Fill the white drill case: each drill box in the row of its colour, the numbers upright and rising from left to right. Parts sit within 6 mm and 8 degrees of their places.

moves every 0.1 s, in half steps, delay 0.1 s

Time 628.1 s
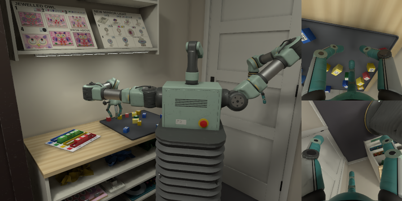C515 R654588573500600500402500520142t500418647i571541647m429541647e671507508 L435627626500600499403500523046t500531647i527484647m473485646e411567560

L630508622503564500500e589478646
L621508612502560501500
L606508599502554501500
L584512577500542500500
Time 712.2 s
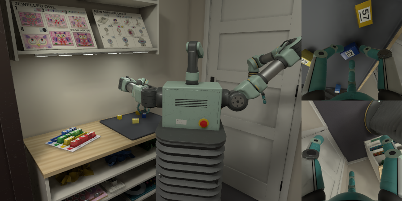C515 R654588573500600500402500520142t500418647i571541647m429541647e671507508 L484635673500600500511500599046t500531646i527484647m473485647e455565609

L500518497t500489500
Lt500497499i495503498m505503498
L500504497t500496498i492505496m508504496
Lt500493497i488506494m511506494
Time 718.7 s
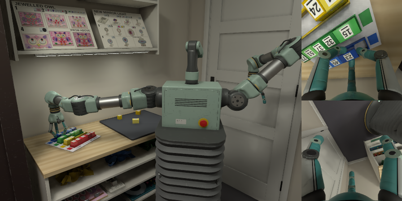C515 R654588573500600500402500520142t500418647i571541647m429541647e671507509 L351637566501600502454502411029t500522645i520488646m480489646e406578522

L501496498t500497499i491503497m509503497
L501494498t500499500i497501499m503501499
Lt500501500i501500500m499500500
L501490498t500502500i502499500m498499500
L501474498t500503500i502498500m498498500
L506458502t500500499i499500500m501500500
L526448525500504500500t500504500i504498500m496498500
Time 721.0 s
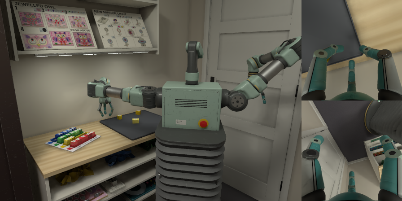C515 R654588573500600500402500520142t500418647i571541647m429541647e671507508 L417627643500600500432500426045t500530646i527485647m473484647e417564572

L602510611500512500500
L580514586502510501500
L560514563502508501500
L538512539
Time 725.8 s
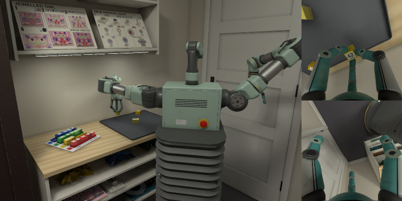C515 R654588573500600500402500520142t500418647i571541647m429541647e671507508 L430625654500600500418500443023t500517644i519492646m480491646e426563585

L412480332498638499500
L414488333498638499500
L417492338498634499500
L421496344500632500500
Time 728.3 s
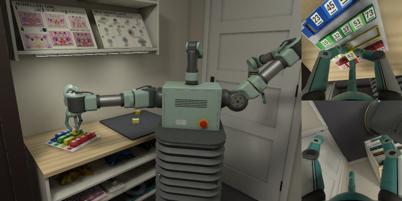C515 R654588573500600500402500520142t500418647i571541647m429541647e671507508 L380628563500600500548500588023t500516644i519491646m480491646e410568500

hold
L501496498
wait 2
L502508497497500500500t500499499
L501520496496502502500
L502532494
L499536494m511501496
L499534494
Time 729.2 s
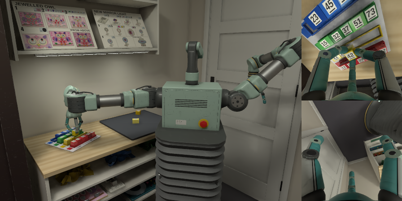C515 R654588573500600500402500520142t500418647i571541647m429541647e671507508 L380630562500600498548502588023t500517644i519491646m480491646e409569500

L499530494t500499500
L499524494
L501518496
hold
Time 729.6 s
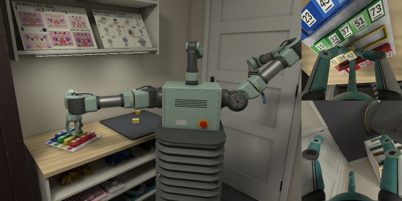C515 R654588573500600500402500520142t500418647i571541647m429541647e671507508 L380636562500600498549502587024t500517644i519492645m480491646e410571500

L500508497m512502495
hold
hold
hold
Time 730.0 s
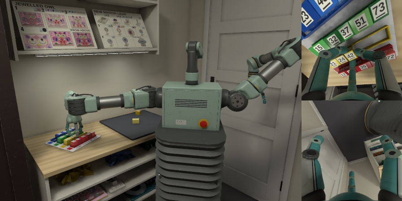C515 R654588573500600500402500520142t500418647i571541647m429541647e671507508 L379638562500600498548502587024t500517644i519492646m480491646e410572500

hold
Li494501498m506501498
L501494498t500499500i499500500m501500500
Lt500502500i501499500m499499500
L501490498t500503500i502499500m498498500
L501474498t500505500i503498500m497498500e499492502
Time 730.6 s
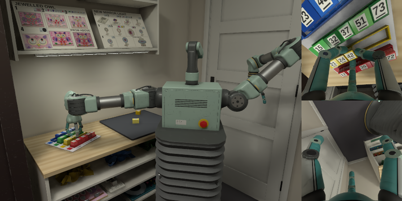C515 R654588573500600500402500520142t500418647i571541647m429541647e671507508 L379637562500600498549502587026t500518644i520491646m478491646e410571500

L505458504t500501500i500500499m501500500e499484502
L524448528500510500500t500507501i505496500m495497500e494486518
L547450561502520501500t500508501i505496500m497496500
L573460599503532502500t500509502i505495501
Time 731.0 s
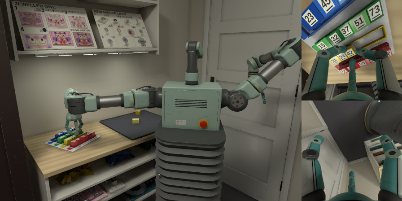C515 R654588573500600500402500520142t500418647i571541647m429541647e671507508 L380633563500600498549502587031t500521644i522490646m477489646e409570500

L592470626503542502500
L606478641505548504500t500503501m499498501e478498604
L613484649505550504500e482502619
L614486650505550504500e488506631
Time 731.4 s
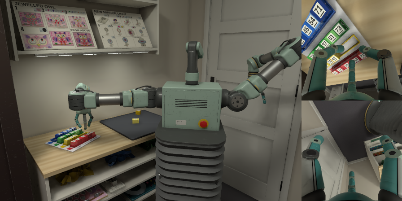C515 R654588573500600500402500520142t500418647i571541647m429541647e671507509 L394627583498600500568502574045t500530646i527485646m473485646e406568516

L614488650505550504500e495502642
L614490650505550504500e504502649
L616492651505550504500
L615492653504550505500
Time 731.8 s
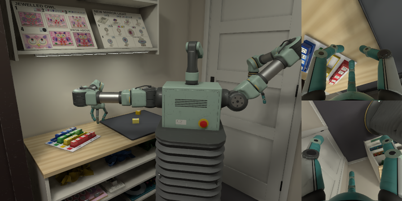C515 R654588573500600500402500520142t500418647i571541647m429541647e671507508 L412626607496600503585502553046t500531646i527485646m473484647e406568538

L615494653504552505500
L615494653505552506500
L616496651505552506500
L616498651505550506500
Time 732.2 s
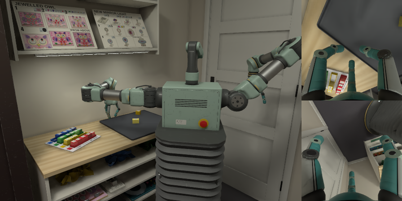C515 R654588573500600500402500520142t500418647i571541647m429541647e671507508 L429626631494600506596504528046t500531646i527485646m473484647e413569563

L616498651504550508500
L613498652504550508500
L613500652503550510500
L613502652503550510500
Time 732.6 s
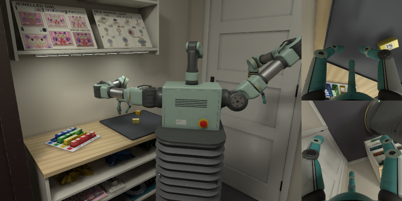C515 R654588573500600500402500520142t500418647i571541647m429541647e671507508 L445626652493599508600507505046t500531646i527485646m473484647e423569581

L613506649503550510500
L606508639503546510500
L593508622502542507500
L573510596502532507500
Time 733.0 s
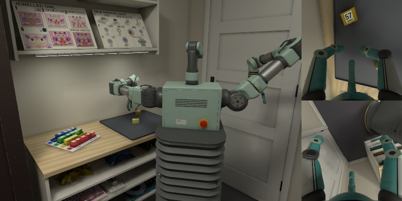C515 R654588573500600500402500520142t500418647i571541647m429541647e671507508 L462627675491599511597512478046t500531646i527485646m473484647e444569602

L553510568504524505500
L531510541
L517508523502508501500
L507506510502504501500
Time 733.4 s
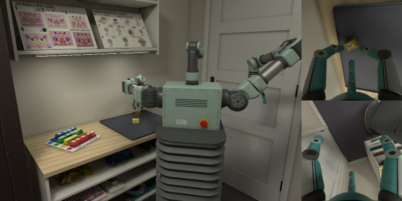C515 R654588573500600500402500520142t500418647i571541647m429541647e671507508 L473629689489599513592515464046t500531646i527485646m473484647e463570612

hold
hold
hold
hold
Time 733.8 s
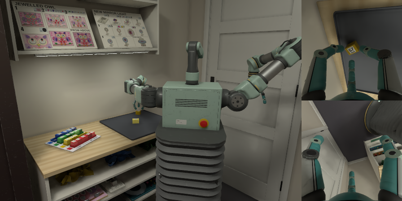C515 R654588573500600500402500520142t500418647i571541647m429541647e671507508 L473630690489598514591515463046t500531646i527485646m473484647e464570613

hold
hold
L496498495
hold
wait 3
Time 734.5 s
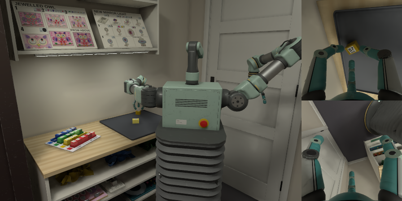C515 R654588573500600500402500520142t500418647i571541647m429541647e671507508 L473630690489598514591515463046t500531646i527485646m473484647e464570613

L495504496501496498500
L488510496501492498500
L488520496
L492526497
L498534496
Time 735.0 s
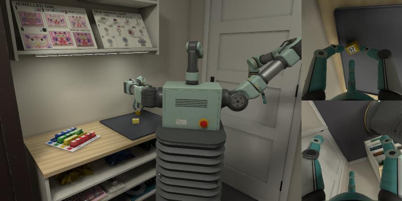C515 R654588573500600500402500520142t500418647i571541647m429541647e671507508 L472632690489598514593515465046t500531646i527485646m473484647e463571612

L500536497t500496500i496502500m504503500
L501530496t500489500i490506500m511506500
L500520497t500497499i496502499m505503498
L500510497t500498500i498501500m503502499
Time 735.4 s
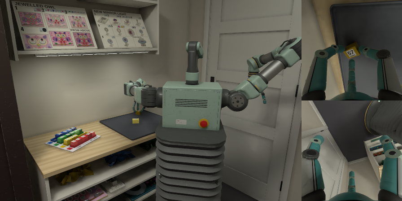C515 R654588573500600500402500520142t500418647i571541647m429541647e671507508 L471638690489598514593515466038t500526647i524487647m476486647e463574612

Lt500499500i498501499m502501499
Lt500494499i493503498m507504498
Lt500492497i489506496m511506496
Lt500491497i488507495m512507495
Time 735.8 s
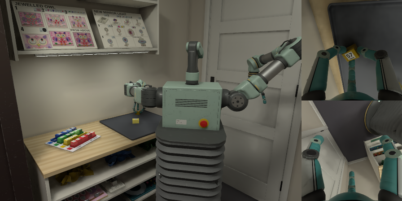C515 R654588573500600500402500520142t500418647i571541647m429541647e671507508 L471639690489598514593515466030t500523646i521489646m480489646e464575612

hold
Lt500495498i492504497m508504497
Li492503497
L500494497
L501476496
L499454494
L491426486500496500500
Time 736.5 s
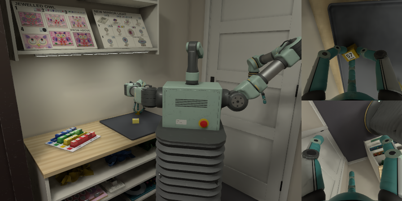C515 R654588573500600500402500520142t500418647i571541647m429541647e671507508 L471638690489598514593515466029t500522646i520489646m480489646e463574612

L480412470498490499500
L454422435500478497500
L429444398498468496500
L407466368498458496500
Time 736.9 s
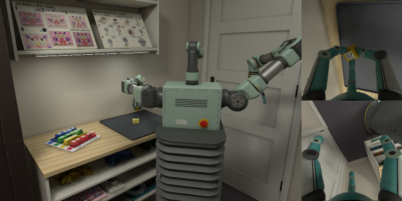C515 R654588573500600500402500520142t500418647i571541647m429541647e671507508 L469627687489599513594514470029t500522646i520489646m480489646e458568610

L396478353498454496500t500494498i490504496m510504496
L393486347498450496500t500493498i489505496m512505496
L392490345497450498500t500493497m512505495
L392492345497450498500
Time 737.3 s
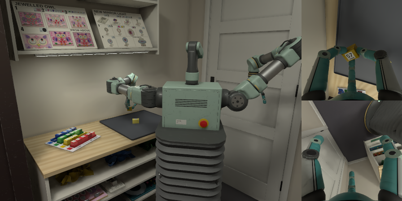C515 R654588573500600500402500520142t500418647i571541647m429541647e671507508 L454623666488599510599513492029t500522646i520489646m480489646e434566594

L392494345497450498500t500493497i489506495m512506495
L392496345497448498500i488506495
L391496346497448498500
L394498346496448499500
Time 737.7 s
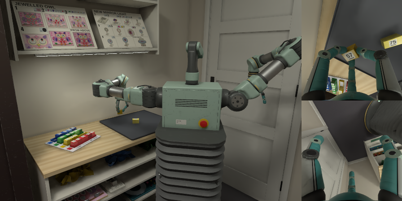C515 R654588573500600500402500520142t500418647i571541647m429541647e671507508 L435622640487599506597511522028t500522646i520489646m481489646e415567568

L394498346497450500500
L394500346497450500500t500496499i491503497m508504497
L394500346499450502500
L394502346498450503500e479510353
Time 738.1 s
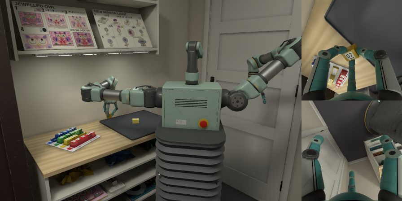C515 R654588573500600500402500520142t500418647i571541647m429541647e671507508 L420623619487599501589511544029t500522646i520489646m481489646e408568550

L394504346498450503500e490510359
L394506346498450503500e498514365
L394508349498450503500e505514368
L401510359499454504500
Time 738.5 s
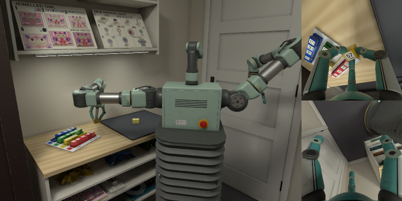C515 R654588573500600500402500520142t500418647i571541647m429541647e671507508 L401624593486599497572513568029t500522646i520489646m480489647e406571522

L413512373499458504500
L432514398499468504500
L448514423498476503500
L468512450499484502500
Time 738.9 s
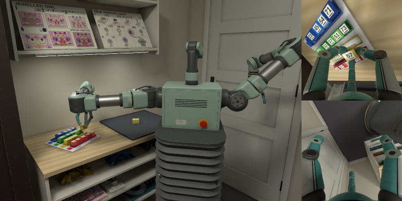C515 R654588573500600500402500520142t500418647i571541647m429541647e671507508 L387626574485599493555514582029t500522646i520489646m480489647e407571508

L482508471
L491504486
L496502492
hold
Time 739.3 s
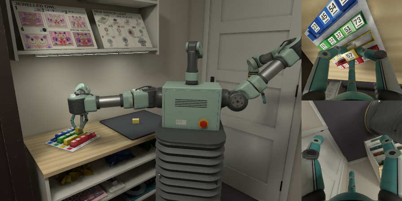C515 R654588573500600500402500520142t500418647i571541647m429541647e671507508 L384628569485599492551515585029t500522646i520489646m480489647e408572506

hold
hold
Li492503497m509503496
hold
L503496500
